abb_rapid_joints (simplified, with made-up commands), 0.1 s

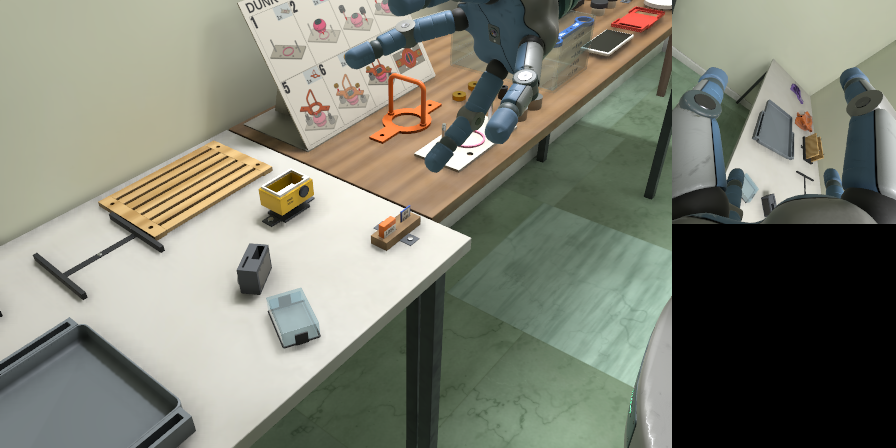R joints 94 -74 10 123 -77 11 43, 419 41 379, 35 89 -29, 94 -35 5, 160, tips 0 -93 158, 93 0 158, 0 93 158, -93 0 158. Torso joints 582. Base. Camera 176 560 648, 45 -66 -60, -85 -52 -6
MoveAbsJ [94.4,-74.2,10.4,122.8,-77.4,11.4,42.6], v10, fine, tool0;
g_MoveTo 160.4;
Set_thumb [0.0,-93.3,157.5];
Set_index [93.1,0.0,157.6];
Set_middle [0.0,93.1,157.6];
Set_ring [-93.1,0.0,157.6];
Set_torso [582.1];
Set_base [0.0,0.0,0.0];

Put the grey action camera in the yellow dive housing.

MoveAbsJ [94.4,-74.2,10.4,122.7,-77.5,11.5,42.8], v300, fine, tool0;
Set_base [49.7,0.0,0.0];
